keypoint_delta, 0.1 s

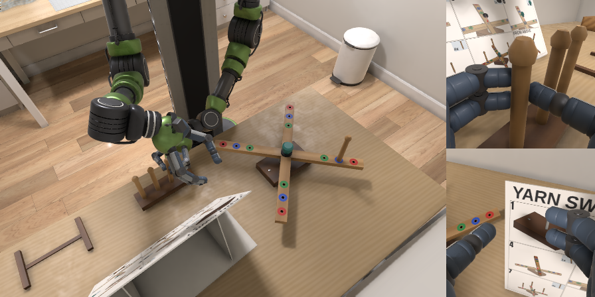R -57 572 379, 69 57 -44, -54 0 -84, 47, tips 0 -33 146, 12 31 146, -12 32 147. L -202 778 507, -24 4 -97, -97 0 24, 8, tips 0 12 128, 12 -12 130, -12 -12 130. Base. Camera 874, -3 80 60, 100 4 0

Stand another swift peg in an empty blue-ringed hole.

R500500500502500504498500496t500500500i500500500m500500500 L500481500508501498493501501t500492496i500507496m500507496 B500500500
